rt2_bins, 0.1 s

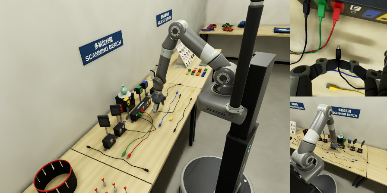R 528 106 57, 10 9 -99, 39 -92 -5, 0, tips 0 -14 158, 30 117 164, 0 9 160, -30 114 166. Base. Camera -272 1027 956, 60 -60 -52, -74 -67 -8

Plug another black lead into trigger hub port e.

0 136 128 123 129 128 119 255 128 128 128 128 128 128 128 128 128 128 128 128 128 128 128
